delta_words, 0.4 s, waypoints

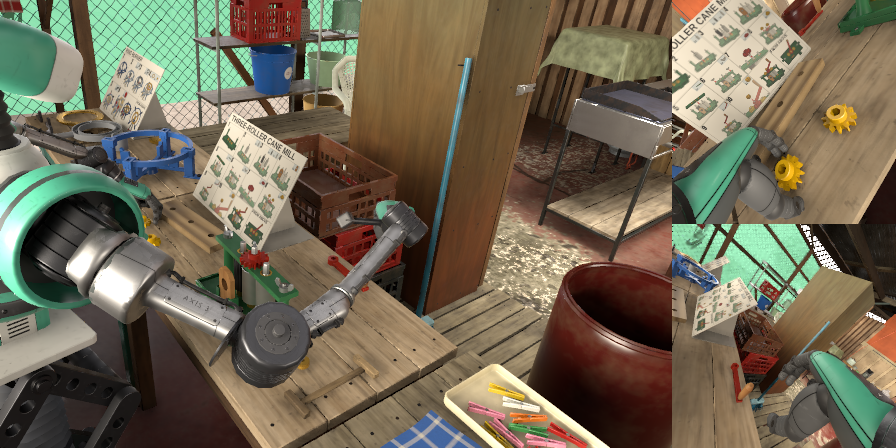R 142 588 986, 1 92 40, 1 -40 92, 48, tips 15 15 124, 23 78 125, 6 78 125, -10 40 66, -21 39 59. L -511 825 1398, 1 100 1, -96 1 -28, 66, tips 15 -6 125, 23 -87 126, 6 -87 125, -10 -40 66, -22 -39 60. Base. Camera 840, 4 49 87, 100 -8 0

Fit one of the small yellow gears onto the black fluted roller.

R right 0 open 1t500500500i500500500m500500500r500500500l500500500 L right 0 close 12t500494500i500507500m500508500r500501499l500500500 B500500500
